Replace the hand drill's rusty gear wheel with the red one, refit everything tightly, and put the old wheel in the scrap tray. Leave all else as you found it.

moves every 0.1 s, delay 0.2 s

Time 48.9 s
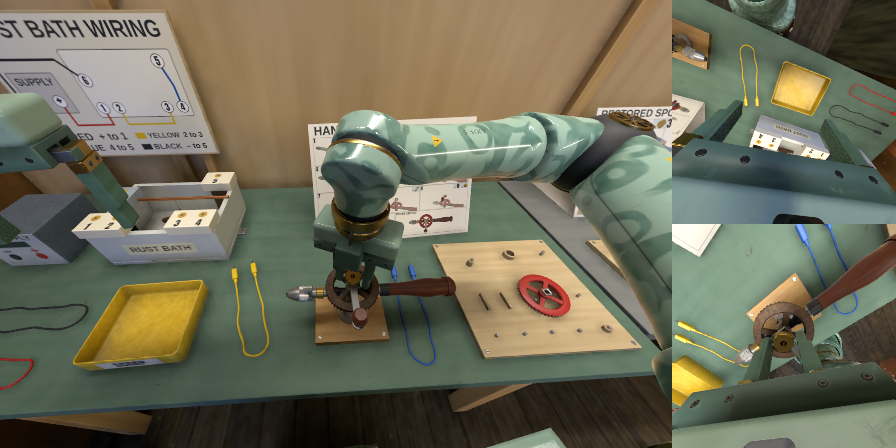C544 R507583305500600500589500454034e579534317 L426545297500600501402500479110e376509247 E488544

R500500499500560500500
R500500500500556500500
R500500500499535500500
R500499499499513500483
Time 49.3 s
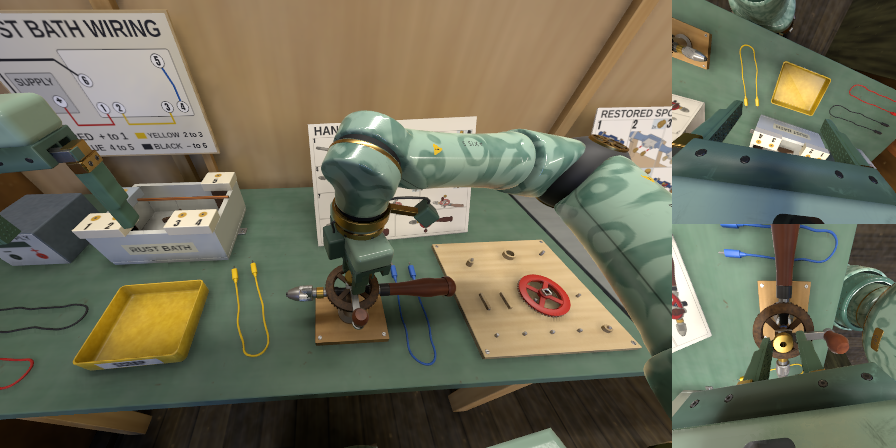C544 R507583305500600500519500402034e578541317 L426545297500600501402500479110e376509247 E488544

R501499499500501500500
R501499499501494500500
R501499499501474500500
R500499499500452499500
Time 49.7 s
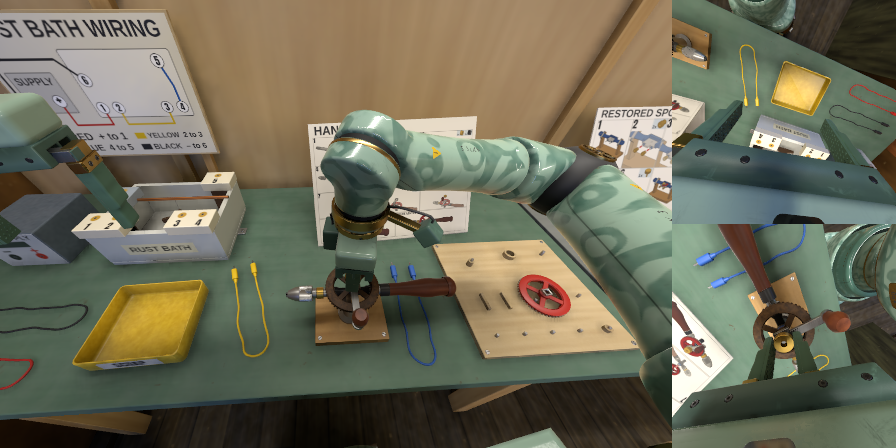C544 R507583305499600500488500401025e578543317 L426545297500600501402500479110e376509247 E488544

R500499499501442499500
R500499499501439500500
R501499499501439500500
R500499499501440500500
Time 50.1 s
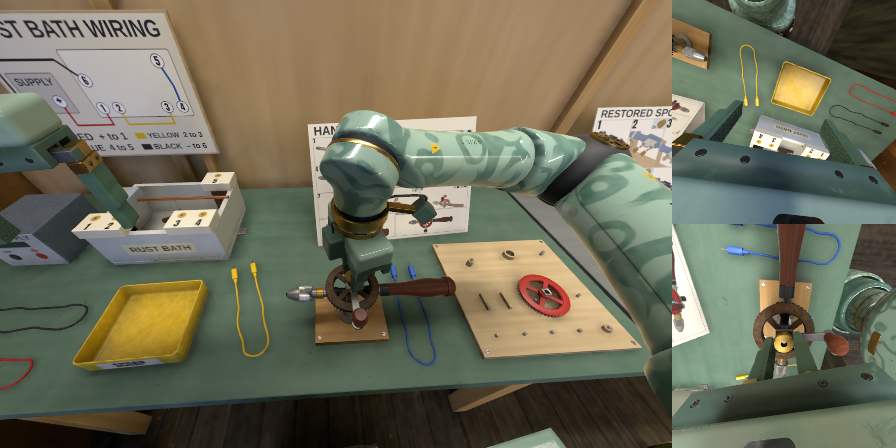C544 R507583305500600500534500406025e578538317 L426545297500600501402500479110e376509247 E488544

R500499499501440500500
R500499499500440500500
R500499499500440500500
R500499499501439501500
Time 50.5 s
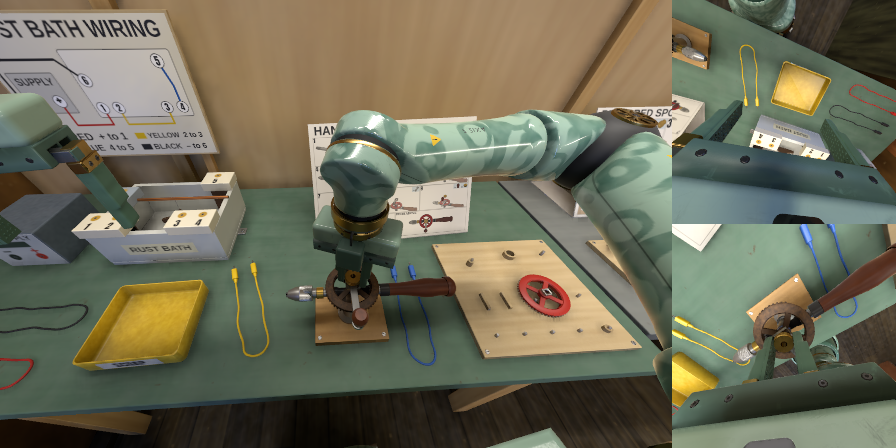C544 R507583305500600500598500480025e579531316 L426545297500600501402500479110e376509247 E488544

R500499499500440501500
R500499499500440500500
R500499499500440500500
R500499499500440500500
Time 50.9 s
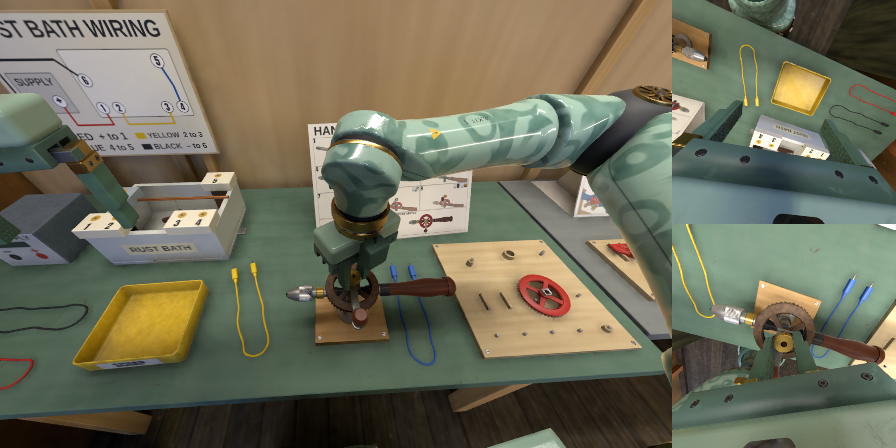C544 R507583305500600500583500555025e579526316 L426545297500600501402500479110e376509247 E488544

R500499499501440500500
R500499499500440501500
R500499498500439500500
R500499498501440500500
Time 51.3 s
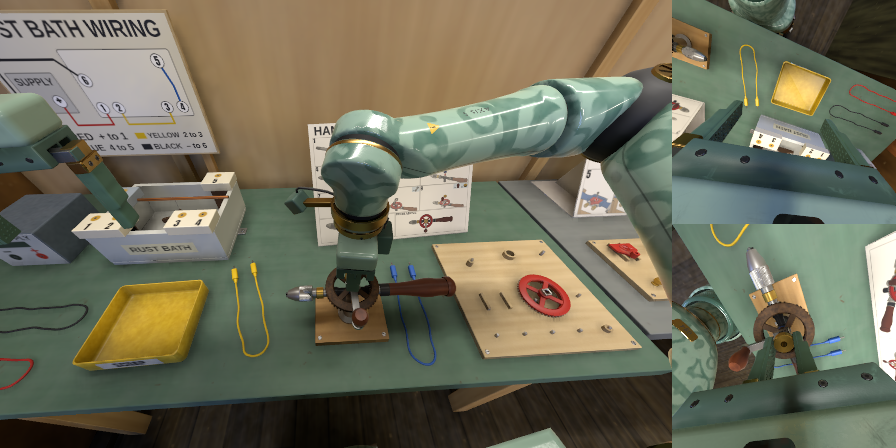C544 R507583305500600500498500600025e579521315 L426545297500600501402500479110e376509247 E488544

R500499498500440500500
R500499498500439500500
R500499498500439501500
R500499498500440501500
